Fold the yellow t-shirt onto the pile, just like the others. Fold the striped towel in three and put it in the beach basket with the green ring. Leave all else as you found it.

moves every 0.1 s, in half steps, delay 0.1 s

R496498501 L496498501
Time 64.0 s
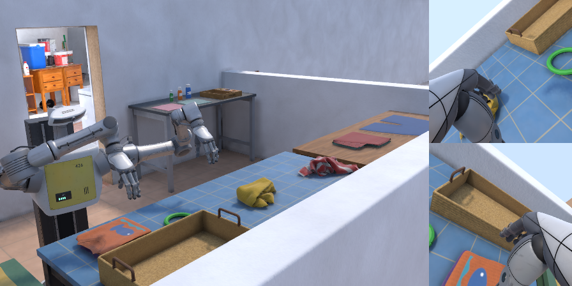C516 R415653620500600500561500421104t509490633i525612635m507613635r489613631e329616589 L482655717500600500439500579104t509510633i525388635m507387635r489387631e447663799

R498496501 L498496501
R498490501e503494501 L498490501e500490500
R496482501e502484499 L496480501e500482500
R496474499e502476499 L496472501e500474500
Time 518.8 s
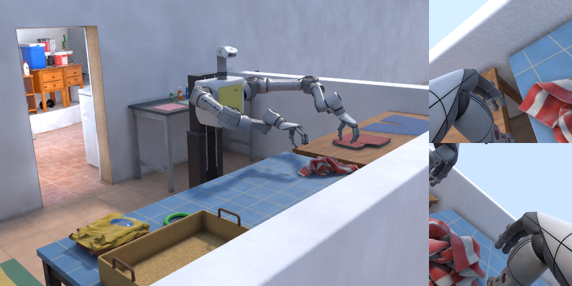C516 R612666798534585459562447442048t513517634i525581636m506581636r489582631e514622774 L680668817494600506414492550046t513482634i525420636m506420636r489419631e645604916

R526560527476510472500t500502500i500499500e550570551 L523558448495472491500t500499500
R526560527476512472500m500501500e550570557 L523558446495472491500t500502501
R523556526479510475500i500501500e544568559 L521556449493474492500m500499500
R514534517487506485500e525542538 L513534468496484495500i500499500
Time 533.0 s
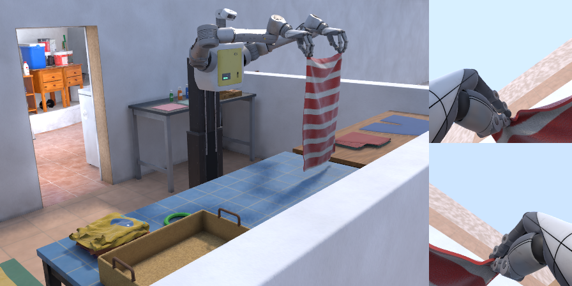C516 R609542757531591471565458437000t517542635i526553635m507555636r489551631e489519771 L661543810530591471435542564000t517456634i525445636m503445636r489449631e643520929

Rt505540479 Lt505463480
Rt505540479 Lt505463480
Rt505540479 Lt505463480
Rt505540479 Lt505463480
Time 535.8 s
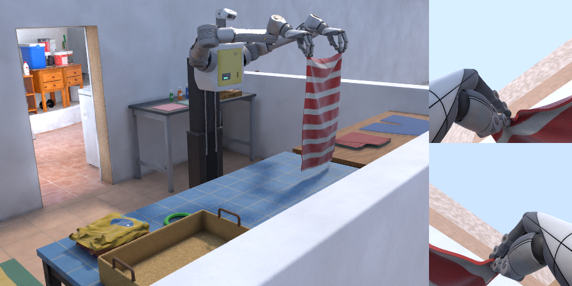C516 R610542757531591471565458437000t517542635i526553635m507555636r489551631e489519771 L661543810530591471435542564000t517456634i525445636m503445636r489449631e643520929

Rt505539480 Lt505463480
Rt505539479 Lt505463480
Rt505539479 Lt505463480
Rt505539479 Lt505463480
R498496501504500507500t505539480 L499496503504500507500t505463480
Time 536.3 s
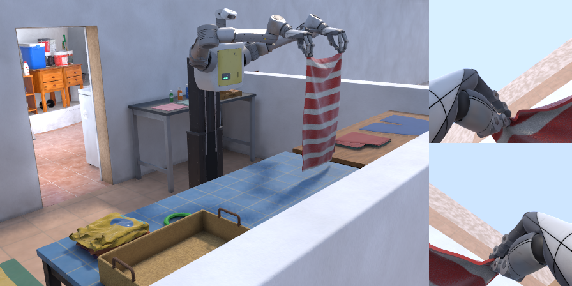C516 R610542757531591471565458437000t517542635i526553635m507555636r489551631e489519771 L661543810530591471435542564000t517456634i525445636m503445636r489449631e643520929

R499492496513500515500t505539480 L503492503513500515500t505463480
R499490496519500521500t505539480 L505488503519500519500t505463480
R497490497522500522500t505539479 L505488503521500520500t505463481
R499490496522502522500t505539479 L503490503522500522500t505463481
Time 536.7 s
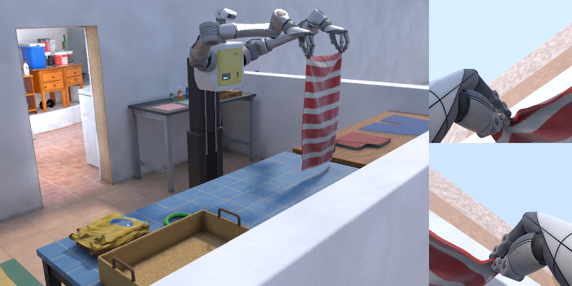C516 R609542756520596481569472433000t517542635i526553635m507555636r489551631e492516772 L662542810520596481431528567000t517456634i525445636m503445635r489449631e641517927

R498490494520502523500t505539480 L503490503522498522500t505463481
R499492496520500523500t505539480 L505490503521498520500t505463480
R497492497519500521500t505539480 L505492503521500520500t505463480
R498492494519500521500t505539480 L504492501519500521500t505463480
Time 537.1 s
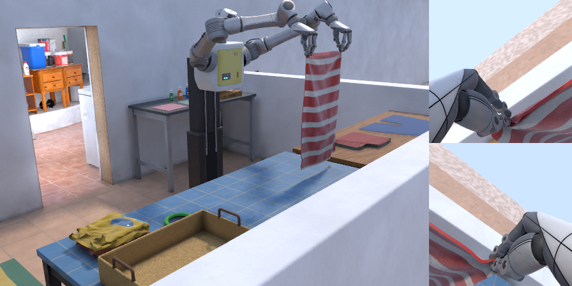C516 R609541755503600497572495430000t517542635i526553635m507555636r489551631e499512776 L663541811504600497428505569000t517456634i525445636m503445635r489449631e638513920

R498492494520500523500t505539480 L503490501520500523500t505463480
R497492499516500516500t505539480 L501494504516500516500t505463480
R496496501507500508500t505539479 L499496504508500506500t505463480
Rt505539480 Lt505463480
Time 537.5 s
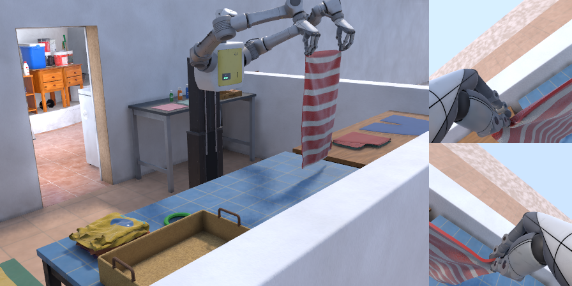C516 R609540755490599510571514431000t517542635i526553635m507555636r489551631e508510780 L663540811489599509429486569000t517456634i525445636m503445635r489449631e633511910

Rt505539480 Lt505463480
Rt505539480 Lt505463480
Rt505539479 Lt505463480
Rt505539479 Lt505463480
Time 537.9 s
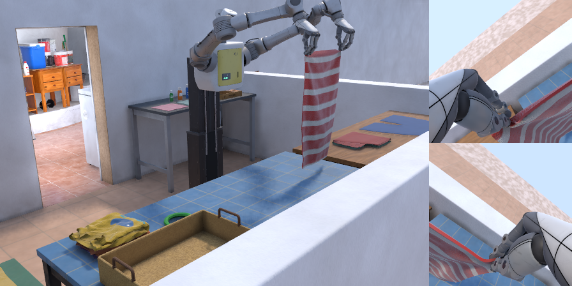C516 R608539755490599510571514431000t517542635i526553635m507555636r489551631e509510781 L663539811490599510429486569000t517456634i525445636m503445635r489449631e633511910

Rt505539480 Lt505463480
Rt505539480 Lt505463480
Rt505539480 Lt505463480
Rt505539479 Lt505463480
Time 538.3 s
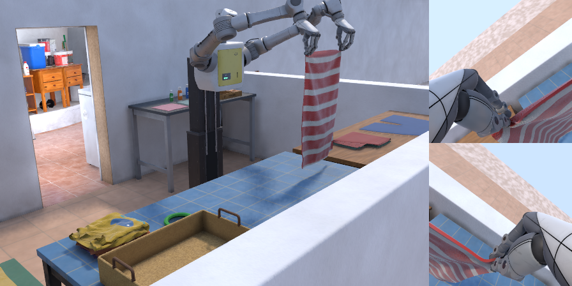C516 R608540755489599510571515431000t517542635i526553635m507555636r489551631e509510781 L663540811490599510429486569000t517456634i525445636m503445635r489449631e633511909

Rt505539479 Lt505463480
Rt505539480 Lt505463480
Rt505539480 Lt505463480
Rt505539480 Lt505463480
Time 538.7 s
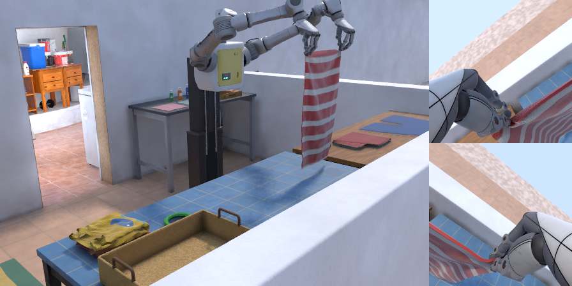C516 R608540755489599510571514431000t517542635i526553635m507555636r489551631e509510781 L663540811490599510429486569000t517456634i525445636m503445635r489449631e633511909

Rt505539479 Lt505463480
Rt505539479 Lt505463480
Rt505539480 Lt505463480
Rt505539480 Lt505463480
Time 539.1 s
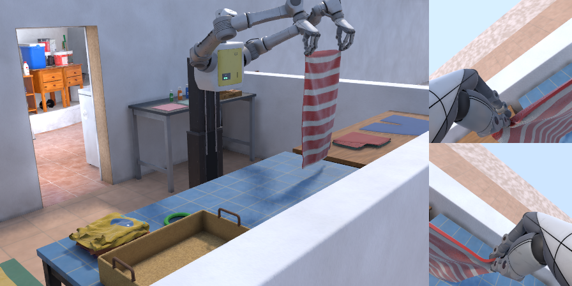C516 R608540755489599510571514431000t517542635i526553635m507555636r489551631e509510781 L663540811490599510429486569000t517456634i525445636m503445635r489449631e633511909

Rt505539480 Lt505463480
Rt505539479 Lt505463480
Rt505539479 Lt505463480
Rt505539480 Lt505463480
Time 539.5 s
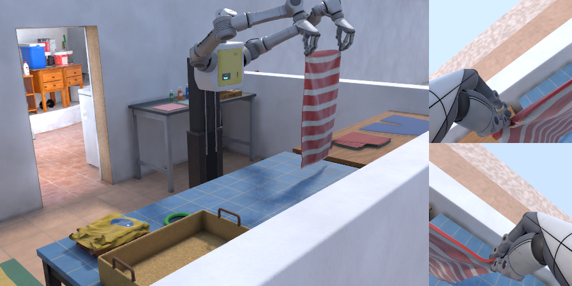C516 R608540755489599510571514431000t517542635i526553635m507555636r489551631e509510781 L663540811490599510429486569000t517456634i525445636m503445635r489449631e633511909

Rt505539480 Lt505463480
Rt505539480 Lt505463480
Rt505539479 Lt505463480
Rt505539479 Lt505463480
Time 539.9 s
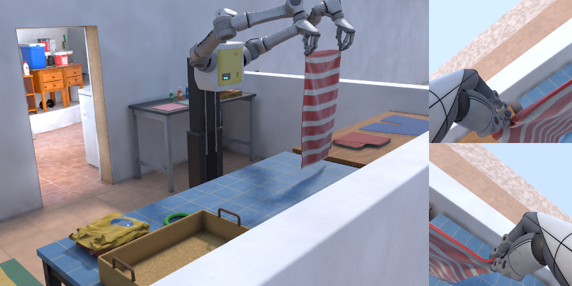C516 R608540755489599510571514431000t517542635i526553635m507555636r489551631e509510781 L663540811490599510429486569000t517456634i525445636m503445635r489449631e633511909

Rt505539480 Lt505463480
Rt505539480 Lt505463480
Rt505539480 Lt505463480
Rt505539479 Lt505463480
Rt505539479 Lt505463480
Rt505539480 Lt505463480 B500498500
